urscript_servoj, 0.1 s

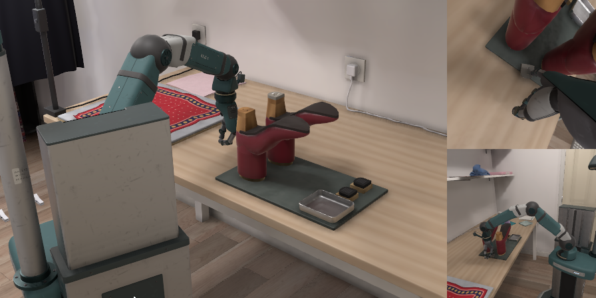R joints 59 39 78 66 112, 387 -492 71, 57 13 -81, -80 -10 -59, 41, tips 15 42 124, 27 143 96, 4 53 125. Torso joints 490. Base. Camera -1163 276 852, 81 -40 -43, -46 -89 -4
servoj([1.0278, 0.6790, 1.3636, 1.1482, 1.9515])
rq_move(146)
set_thumb([0.015, 0.042, 0.124])
set_index([0.027, 0.143, 0.096])
set_middle([0.004, 0.053, 0.125])
set_torso([0.490])
set_base([0.000, 0.000, 0.0000])

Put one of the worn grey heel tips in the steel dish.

servoj([1.0371, 0.6950, 1.3497, 1.1465, 1.9525])
set_middle([0.004, 0.054, 0.125])
